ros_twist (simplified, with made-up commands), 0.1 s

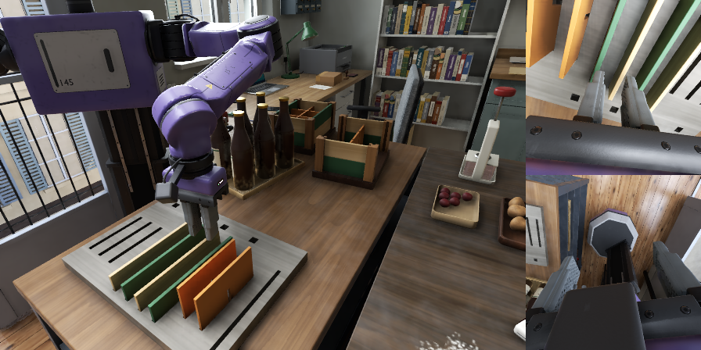R 401 -240 412, 0 0 -100, -35 -94 0, 94. L 572 292 96, -1 0 -100, -51 -86 1, 24. Base. Camera 1026 356 446, -87 9 -48, 13 99 -4

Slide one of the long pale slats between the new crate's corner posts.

right_twist: {linear: {x: 0.000, y: 0.000, z: 0.000}, angular: {x: 0.00, y: 0.00, z: 0.00}}
right_gripper: {position: 0.094}
left_twist: {linear: {x: 0.133, y: -0.170, z: -0.034}, angular: {x: 0.02, y: -0.02, z: -0.49}}
left_gripper: {position: 0.024}
cmd_vel: {linear: {x: 0.000, y: 0.000}, angular: {z: 0.00}}
